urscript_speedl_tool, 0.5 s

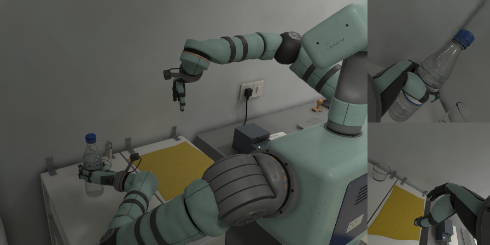R 13 392 890, 0 100 0, -25 0 97, 57, tips 13 5 105, 18 75 106, 4 74 105. L -258 612 845, -57 7 82, 82 0 57, 40, tips 12 -16 104, 17 -73 107, 3 -64 105. Camera 708, 3 46 89, 100 -7 0

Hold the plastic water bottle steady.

speedl(in_tool([-0.003, 0.013, 0.024, 0.00, 0.00, 0.65]), a=5) # right
rq_move(86) # right
set_thumb([0.000, -0.001, -0.001]) # right
set_index([0.000, -0.002, 0.000]) # right
set_middle([-0.001, 0.000, 0.000]) # right
speedl(in_tool([0.036, 0.079, -0.026, 0.00, 0.00, 0.00]), a=5) # left
rq_move(173) # left
set_thumb([0.000, 0.000, 0.000]) # left
set_index([0.000, 0.000, 0.000]) # left
set_middle([0.000, 0.000, 0.000]) # left
